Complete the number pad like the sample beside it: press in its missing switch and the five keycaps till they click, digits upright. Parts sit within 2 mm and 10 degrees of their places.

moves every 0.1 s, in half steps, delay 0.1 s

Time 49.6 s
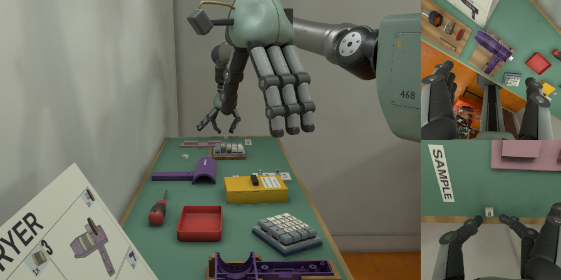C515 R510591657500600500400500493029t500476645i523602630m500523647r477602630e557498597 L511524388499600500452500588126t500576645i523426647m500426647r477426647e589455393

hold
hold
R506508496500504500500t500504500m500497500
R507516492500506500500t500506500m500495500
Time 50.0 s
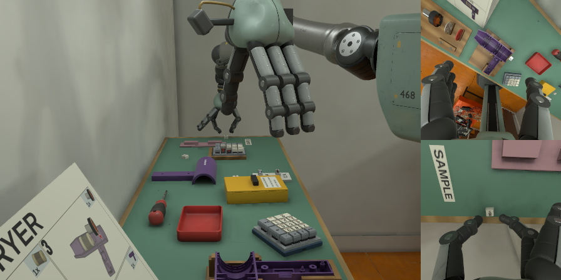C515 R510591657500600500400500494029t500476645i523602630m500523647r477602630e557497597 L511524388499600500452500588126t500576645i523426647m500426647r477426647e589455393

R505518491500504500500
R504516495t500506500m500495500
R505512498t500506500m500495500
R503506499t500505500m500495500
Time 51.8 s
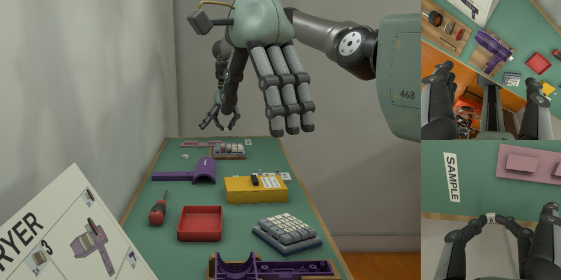C515 R511585652500600500402500481013t500484645i523596635m500515647r477595635e562490598 L511524388499600500452500588126t500576645i523426647m500426647r477426647e589455393

R495462392500434500500
R495480382500430500500
R495492382500430500500
R495500382500432500500
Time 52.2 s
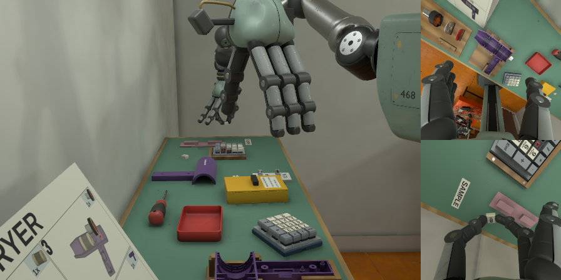C515 R509577634500600500418500443013t500484645i523595635m500515647r477595635e572475595 L511524388499600500452500588126t500576645i523426647m500426647r477426647e589455393

R494504384500434500500
R496510391498436499500
R497516406498440499500
R498526434499450502500
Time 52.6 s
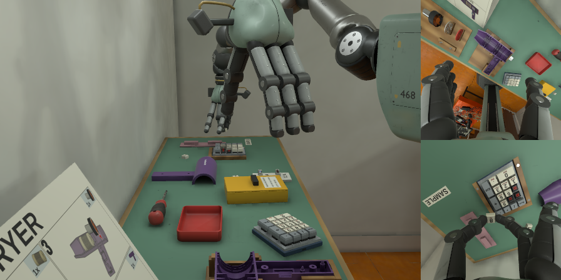C515 R507578606500600501462501408013t500484645i523595635m500515647r477595635e574470593 L511524388499600500452500588126t500576645i523426647m500426647r477426647e589455393

R499534455499460502500
R500530477500472500500
R501520490500482500500
R503510497
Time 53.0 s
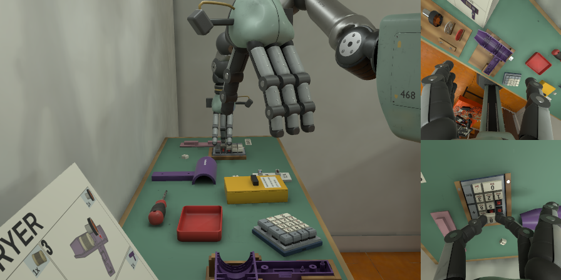C515 R507584595500600500490500401013t500484645i523595635m500515647r477595635e571471593 L511524388499600500452500588126t500576645i523426647m500426647r477426647e589455393

R504502499
hold
R502498501
hold
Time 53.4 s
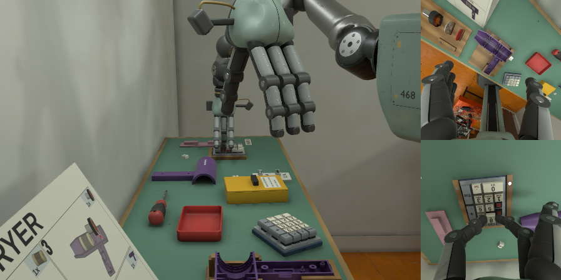C515 R507586595500600500495500400013t500484645i523595635m500515647r477595635e571471593 L511524388499600500452500588126t500576645i523426647m500426647r477426647e589455393

hold
hold
R502500501
R499502502
R499504502
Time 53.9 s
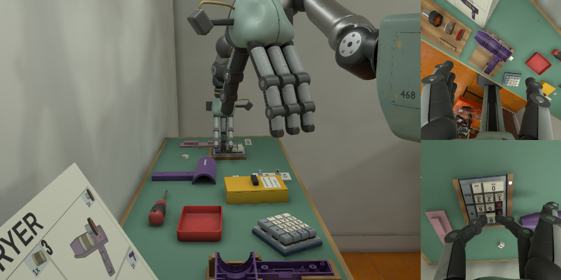C515 R506586595500600500495500400013t500484645i523595635m500515647r477595635e571472593 L511524388499600500452500588126t500576645i523426647m500426647r477426647e589455393

hold
R503500499
hold
R503500499
hold
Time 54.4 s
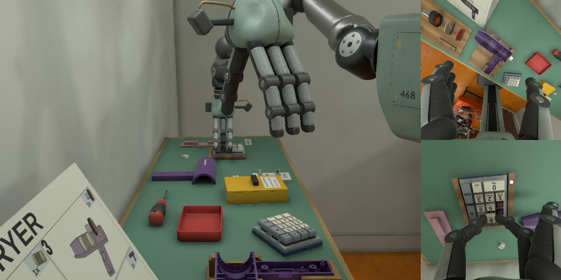C515 R506587595500600500495500400013t500484645i523595635m500515647r477595635e570472593 L511524388499600500452500588126t500576645i523426647m500426647r477426647e589455393

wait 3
Rt500501500i500504497r500504497
R504496499i500501499m500499500r500501499
Rt500499500i500500501m500501500r500500501
Ri500499501r500499501
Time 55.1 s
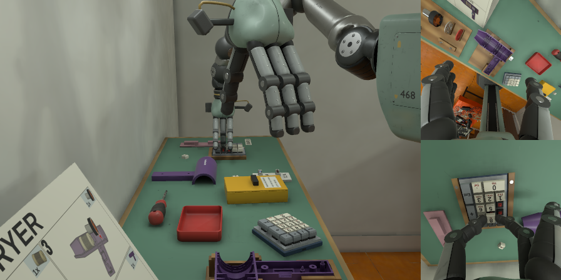C515 R506587595500600500495500400013t500484645i523596635m500515647r477596635e570472593 L511524388499600500452500588126t500576645i523426647m500426647r477426647e589455393

Rt500499500i500499501m500501500r500499501
Rt500498500m500502500
R503498499t500497500m500503500
Ri500503498m500502500r500503498
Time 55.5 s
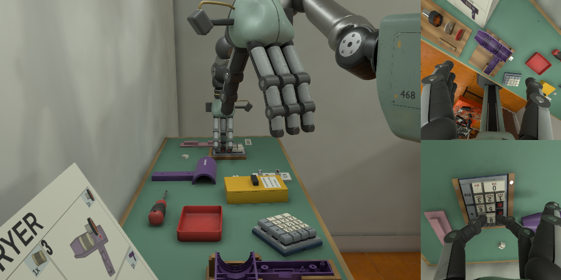C515 R506587595500600500495500400016t500483645i523596635m500517647r477596635e570472593 L511524388499600500452500588126t500576645i523426647m500426647r477426647e589455393

Ri500505496r500505496
hold
Ri500504496r500504496
Ri500504497r500504497
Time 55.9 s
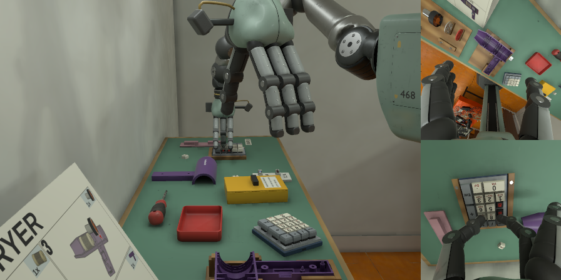C515 R506587595500600500495500400020t500480645i523599633m500518647r477599633e570472593 L511524388499600500452500588126t500576645i523426647m500426647r477426647e589455393

Ri500503497r500503497
hold
Ri500504496r500504496
hold
Rr500503498
hold
Rr500504497
Rr500502498
R501498498t500504500i500503497m500496500
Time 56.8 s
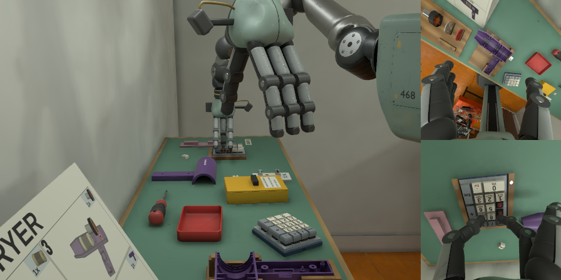C515 R506587595500600500495500400020t500480645i523599632m500518647r477601631e570472593 L511524388499600500452500588126t500576645i523426647m500426647r477426647e589455393

R500496494t500506500m500494500
R501494492
Rt500506500m500494500
Rt500506500m500494500
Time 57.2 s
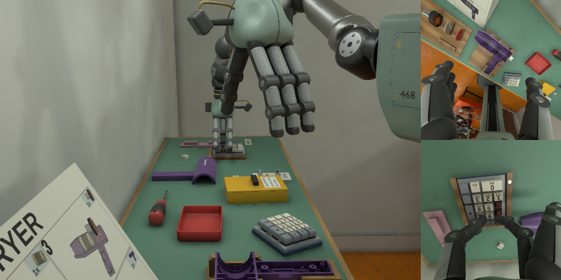C515 R506587594500600500495500400012t500485645i523599633m500514647r477600631e570472593 L511524388499600500452500588126t500576645i523426647m500426647r477426647e589455393

R503500499t500506500m500494500
R503502499t500506500m500494500
R503506499t500501499m500498499
R503508499t500505498i500503497m500493497r500502498
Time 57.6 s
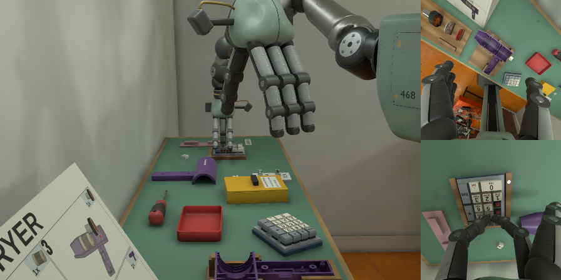C515 R506587594500600500495500400000t500491645i523598633m500508647r477600631e570472593 L511524388499600500452500588126t500576645i523426647m500426647r477426647e589455393

R503512499t500508496i500501500m500488494r500499501
R503516499t500512495i500497502m500483492r500495504
R503520499498500499500i500495504r500493505
R503522499i500494505r500493505
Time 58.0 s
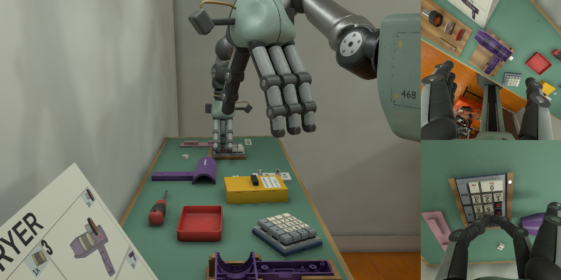C515 R506588594499600501495501400000t500491645i523598633m500507646r477599633e569473593 L511524388499600500452500588126t500576645i523426647m500426647r477426647e589455393

Ri500493505r500493505
Rr500493504
Rr500493504
Ri500496502r500495503
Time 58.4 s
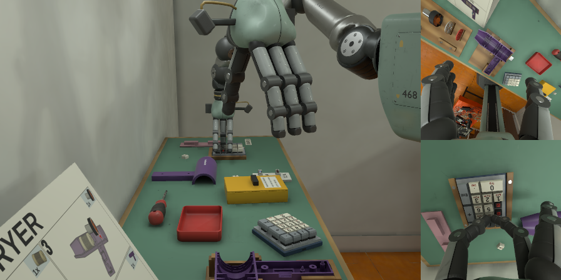C515 R506588594499600501495501400000t500491645i523591639m500507646r477591639e569473593 L511524388499600500452500588126t500576645i523426647m500426647r477426647e588455394

R503512499t500509496i500498501m500486493r500499501
R503496499t500499498i500505496m500498497r500507496
R501476498t500488500i500513491m500511500r500513491
R499454497t500485500i500513491m500516500
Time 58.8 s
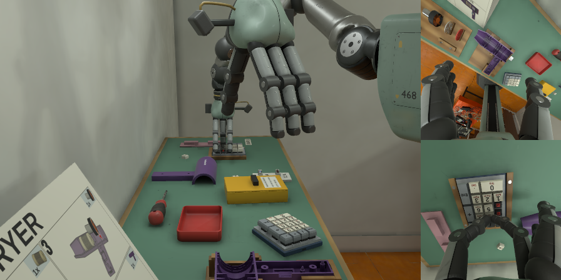C515 R506588594500600500495500400000t500491645i523588640m500507646r477587641e569473593 L511524388499600500452500588126t500576645i523426647m500426647r477426647e588455394

R481446493500504500500t500486501i500511492m500516502r500509493
R450450493500512500500r500507494
R415466489500524500500
R394488488500534500500
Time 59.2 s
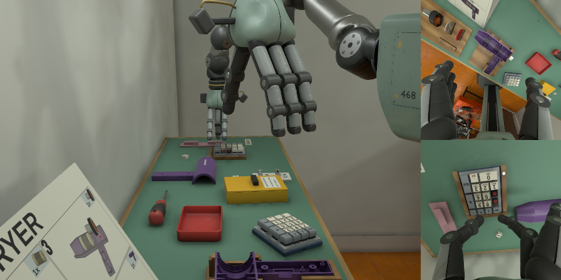C515 R500578593500600500491500400026t500477645i523601630m500521647r477599632e568471591 L511524388499600500452500588126t500576645i523426647m500426647r477426647e589455393

R398510490500542500500e405552480
R412530490500546500500
R439544491500544500500
R470548496499538502500
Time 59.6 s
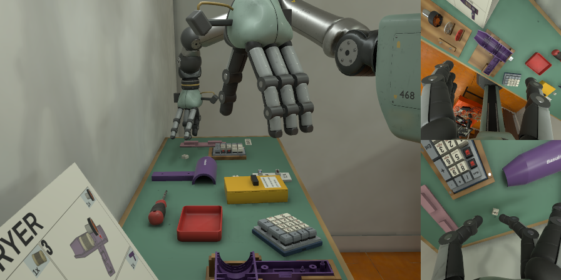C515 R478580591501600500462500408029t500476645i523603629m500523647r477602629e549481588 L510524388500600499452500588126t500576645i523426647m500426647r477426647e589455393

R488542498501530503500
R498528499501518503500
R503516499499510502500
R503506497
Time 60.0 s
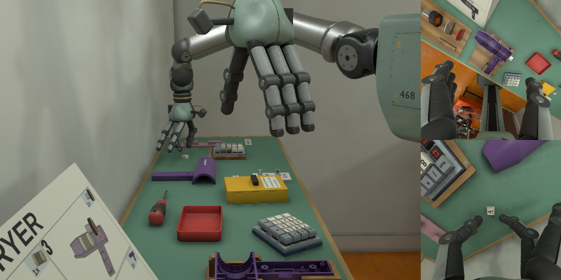C515 R473590591500600500442500419029t500476645i523603629m500523647r477602629e544490587 L511524388499600500452500588126t500576645i523426647m500426647r477426647e589455393

hold
R504498499
hold
hold
hold
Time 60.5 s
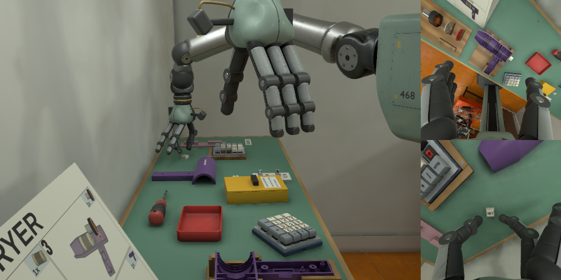C515 R473591591500600500441500420029t500476645i523603629m500523647r477602629e544491588 L511524388499600500452500588126t500576645i523426647m500426647r477426647e589455393

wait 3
R504496499
hold
hold
R505508498502504501500t500502500m500498500
R507518498502508501500t500505500m500495500
R507522498500506500500
R506520500t500505500m500495500
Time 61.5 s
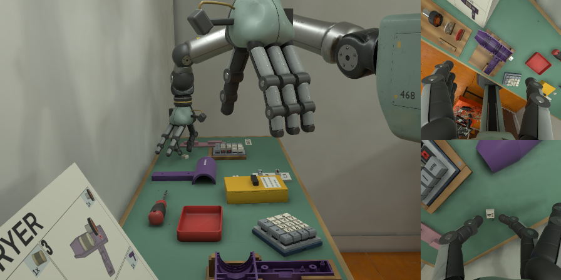C515 R474593591500600500438500421027t500477645i523603629m500521647r477602629e544492588 L511524388499600500452500588126t500576645i523426647m500426647r477426647e589455393

R504514499t500505500m500495500
R504506499t500505500m500495500
Rt500505500m500495500
Rt500505500m500495500
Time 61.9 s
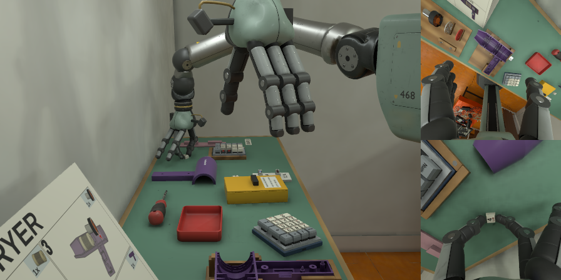C515 R474596591500600500437500422016t500482645i523603629m500515647r477602629e543494589 L511524388499600500452500588126t500576645i523426647m500426647r477426647e589455393

Rt500501500m500498499
Rt500501499i500498502m500497498r500498502
R503504499i500497503r500497503
Ri500496503m500498499r500496503
Ri500498501r500498502
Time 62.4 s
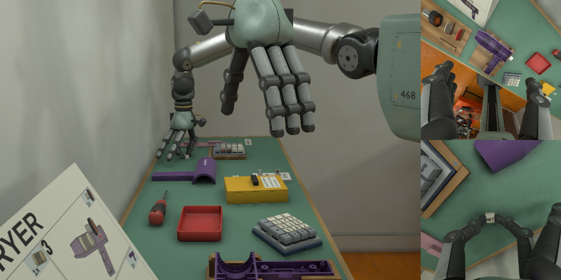C515 R474596591500600500438500422013t500483645i523602630m500514646r477601630e543494588 L511524388499600500452500588126t500576645i523426647m500426647r477426647e589455393

R503500499
R503494499i500499501r500499501
R504484499r500500499
R504474499
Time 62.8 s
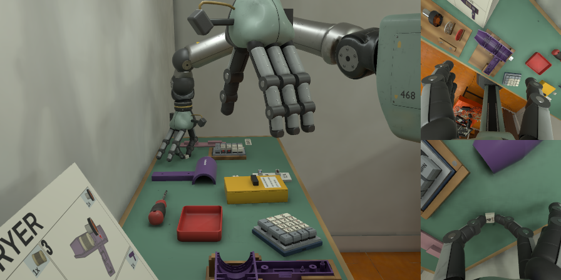C515 R474596591500600500438500422014t500482645i523599632m500514646r477599632e543494588 L511524388499600500452500588126t500576645i523426647m500426647r477426647e589455393

R505466498r500499500
R509458499500488500500r500499501
R515450499500474500500r500499501
R525446500500456500500
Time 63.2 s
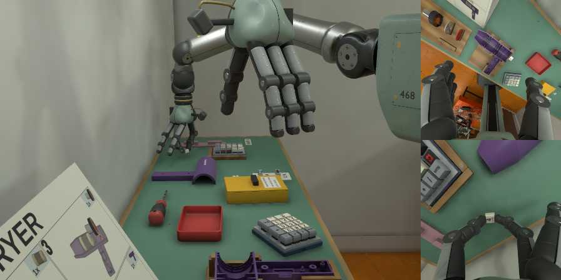C515 R474590591500600500440500420013t500482645i523598633m500514646r477598633e545490588 L511524388499600500452500588126t500576645i523426647m500426647r477426647e589455393

R539450499500440500500
R551458499502426501500
R559470500500418500500e544442496
R564480499500414500500e542444494
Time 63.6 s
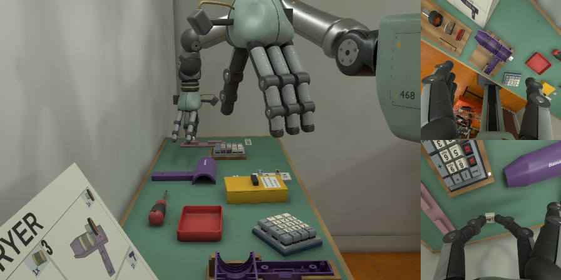C515 R481580590500600500479500402013t500482645i523598633m500514646r477597633e552479589 L511524388499600500452500588126t500576645i523426647m500426647r477426647e589455393

R566490498500412500500e542450494
R566496498500412500500
R566500500500412500500
R564504499500414500500
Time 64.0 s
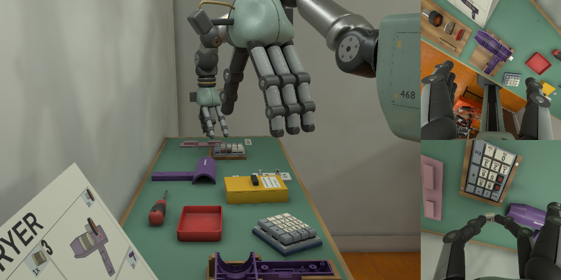C515 R495577590500600500544500410013t500482645i523598633m500514646r477597633e563467587 L511524388499600500452500588126t500576645i523426647m500426647r477426647e589455393

R562510498502414501500
R554516498501420503500
R545522499500426500500
R528526499500438500500
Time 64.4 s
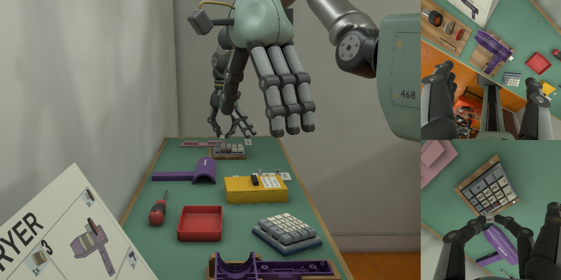C515 R508580590499600500589501454013t500482645i523598633m500514646r477597633e570460585 L511524388499600500452500588126t500576645i523426647m500426647r477426647e589455393

R515526501500450500500
R506520500500464500500
R503512499500476500500
hold
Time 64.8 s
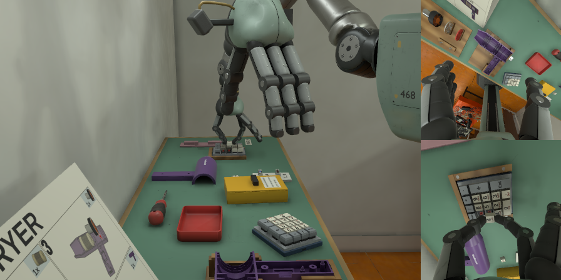C515 R511585590500600500600500491013t500482645i523598633m500514646r477597633e568460584 L511524388499600500452500588126t500576645i523426647m500426647r477426647e589455393

R503500499
hold
hold
hold
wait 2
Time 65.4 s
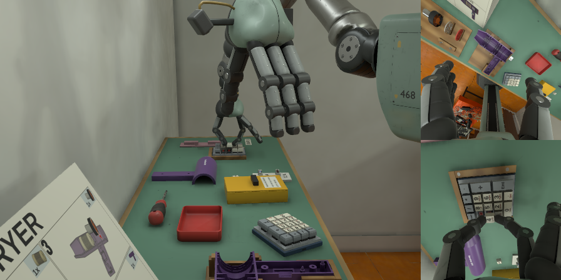C515 R511586590500600500600500496013t500482645i523598633m500514646r477597633e568460584 L511524388499600500452500588126t500576645i523426647m500426647r477426647e589455393

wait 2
R501500498
R499502497
R498502499
hold
R503500499
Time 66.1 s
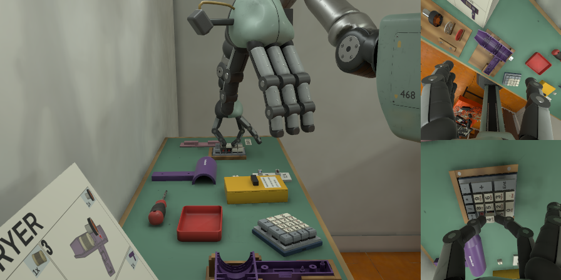C515 R511587590500600500600500496013t500482645i523598633m500514646r477597633e567461585 L511524388499600500452500588126t500576645i523426647m500426647r477426647e589455393

hold
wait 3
R503500499t500501500m500499500
R503500499500498500500t500501500m500499500
Rt500499500m500501500
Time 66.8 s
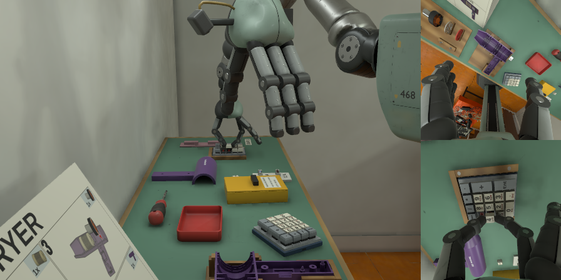C515 R511587590500600500600500496014t500482645i523598633m500514646r477597633e567461585 L511524388499600500452500588126t500576645i523426647m500426647r477426647e589455393

hold
Rt500498500m500502500
Rt500498500
Ri500501499m500503500r500501499
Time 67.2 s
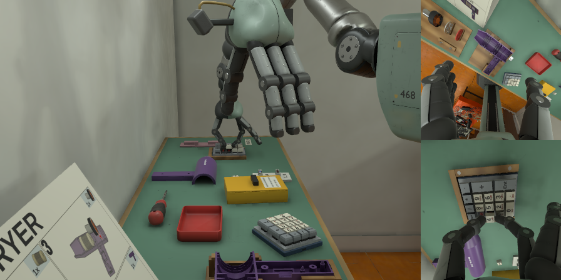C515 R511587590500600500600500496016t500481645i523598633m500515647r477597633e567461585 L511524388499600500452500588126t500576645i523426647m500426647r477426647e589455393

Ri500503498r500503498
Ri500504497r500504497
Rr500504497
Ri500502498m500501500
hold
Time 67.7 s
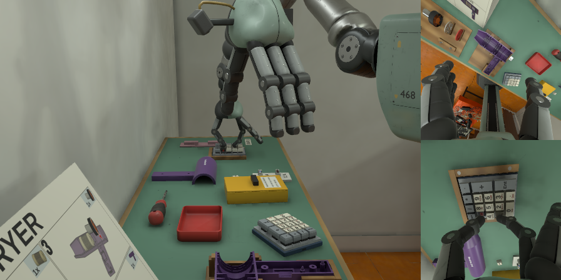C515 R511587590500600500600500496020t500480645i523602630m500518647r477602630e567461585 L511524388499600500452500588126t500576645i523426647m500426647r477426647e589455393

Rt500501500m500498500
R506496500t500505500m500495500
R508494501
R506494500t500505500m500495500
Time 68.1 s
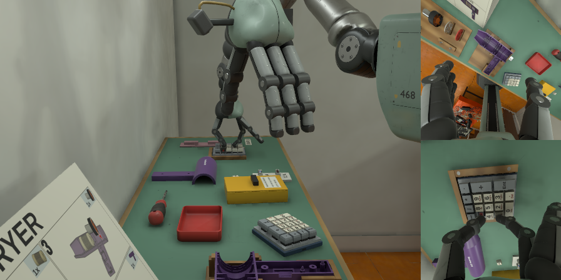C515 R511587590500600500600500496016t500482645i523599632m500516647r477602629e567461585 L511524388499600500452500588126t500576645i523426647m500426647r477426647e589455393

Rt500505500m500495500
Rt500505500m500495500
R503500499t500505500m500495500
R503504499t500505500m500495500
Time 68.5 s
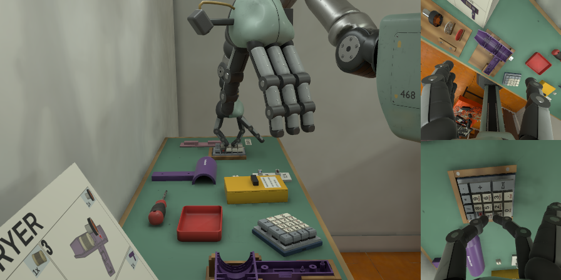C515 R511587590500600500600500496005t500487645i523599632m500510647r477602629e567461585 L511524388499600500452500588126t500576645i523426647m500426647r477426647e589455393

R503508499t500505500m500495500
R503510499t500505500m500496500
R504512499t500502499m500496498
R504518499t500505497i500501499m500490495r500496503
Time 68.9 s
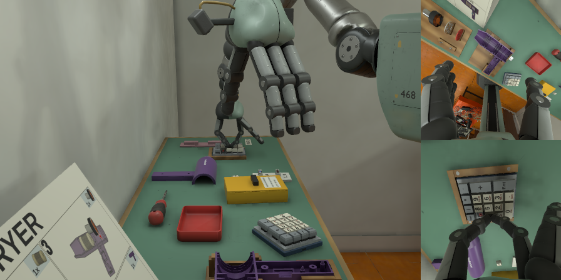C515 R511588590499600500600501496000t500491645i523599632m500507647r477602629e567461585 L511524388499600500452500588126t500576645i523426647m500426647r477426647e589455393

R504524499t500509495i500497502m500484492r500494505
Ri500494505m500484492r500494505
Ri500494505r500494505
Ri500496503m500484493r500494505
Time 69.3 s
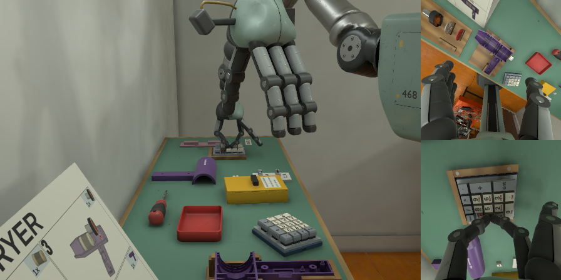C515 R511588590499600500600501496000t500490644i523594637m500507646r477597634e566462585 L511524388499600500452500588126t500576645i523426647m500426647r477426647e588455393

Ri500497502r500493505
R504518499
R504504499t500504498i500502499m500492496r500499500
R504486499t500493500i500507494m500505500r500508494
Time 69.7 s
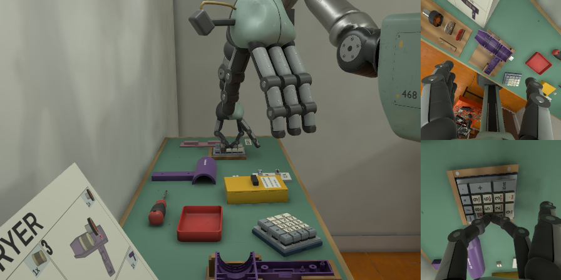C515 R511588590499600500600501496000t500490644i523590639m500507646r477590639e566462585 L511524388499600500452500588126t500576645i523426647m500426647r477426647e588455393

R505470498t500486501m500515501r500511492
R506456489500498500500t500485501i500506496m500517502r500511491
R506456466500488500500i500506495
R505462443500476500500i500505496
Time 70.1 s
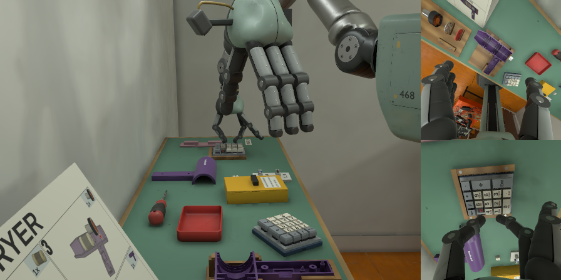C515 R512582589500600500600500498022t500479645i523595636m500519647r477600631e569459583 L511524388499600499452500588126t500576645i523426647m500426647r477426647e589455393

R506474424500460500500i500507494r500502498e505484487
R505482413500446500500r500502498e501496496
R504490410500434500500e494514511
R504494410499426502500e484516509
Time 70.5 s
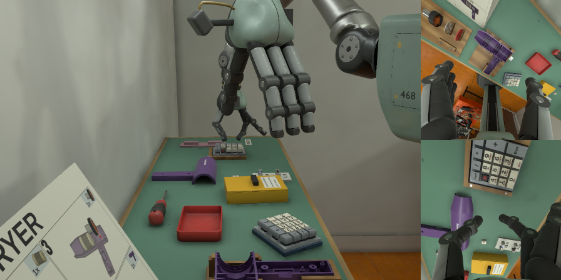C515 R512577571500600500595500531029t500475645i523602630m500523647r477598633e571455581 L511524388499600500452500588126t500576645i523426647m500426647r477426647e589455393

R506498411499424502500r500502498e472506495
R506502411500424500500r500505495
R505510406500420500500
R505516413500424500500
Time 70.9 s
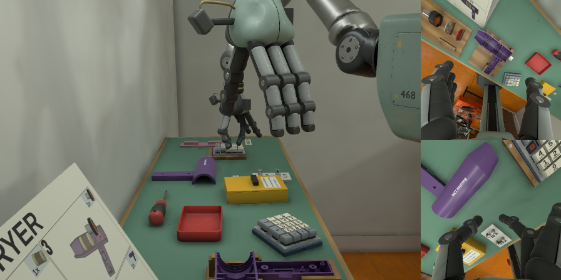C515 R513578552500600500562500579030t500475645i523603629m500523647r477597634e566456580 L511524388499600500452500588126t500576645i523426647m500426647r477426647e589455393

R506528424500428500500
R503536437499432502500
R504540459499442502500
R503536480499456502500
